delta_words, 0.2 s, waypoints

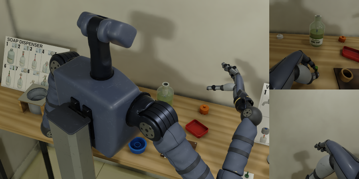R 317 855 1104, -72 18 67, 57 -40 72, 96, tips 15 -12 123, 21 106 124, 4 106 125, -13 107 122, -28 104 102. L 69 1300 1242, 62 79 -2, -3 0 -100, 0, tips 15 -37 124, 16 -58 125, 6 -44 69, -9 -40 60, -20 -40 54. Base. Camera 2201, 0 64 77, 100 1 0

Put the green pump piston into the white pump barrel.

R right 0 L up 4t501492498i501507498m500500497r499499497l500500498 B500500500
